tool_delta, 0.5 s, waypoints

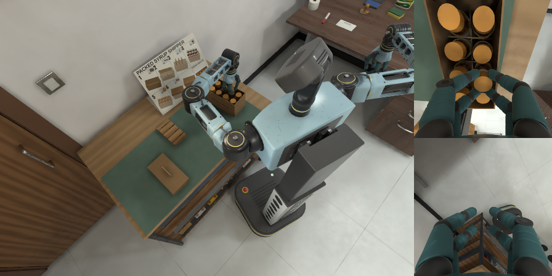R 740 980 868, 0 100 0, 16 0 -99, 20, tips 19 -18 131, 19 18 131, -19 18 131, -19 -18 131. L 16 1008 835, 0 100 -1, 65 1 76, 11, tips 19 15 130, 19 -13 131, -19 -11 131, -19 12 130. Base. Camera 1148, -11 88 47, 99 12 0

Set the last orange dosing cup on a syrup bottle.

R500500500500500500501i500500500m500500500r500500500 L500499509500500500489t500495498i500509496m500506498r500493497 B500500500
